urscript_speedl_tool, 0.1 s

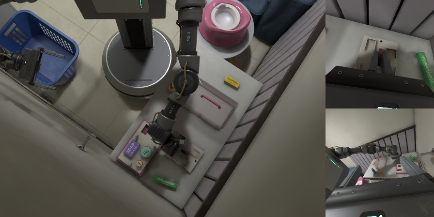R -379 1015 312, 96 13 -24, -26 18 -95, 110. L 120 1403 26, 61 67 -43, -58 0 -81, 11. Base. Camera 1445, 1 99 17, 100 -1 0

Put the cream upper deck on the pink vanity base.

speedl(in_tool([0.000, 0.000, 0.000, 0.00, 0.00, 0.00]), a=5) # right
rq_move(0) # right
speedl(in_tool([0.072, 0.025, -0.097, -0.46, 0.00, 0.41]), a=5) # left
rq_move(254) # left
set_base([0.000, 0.000, 0.00])
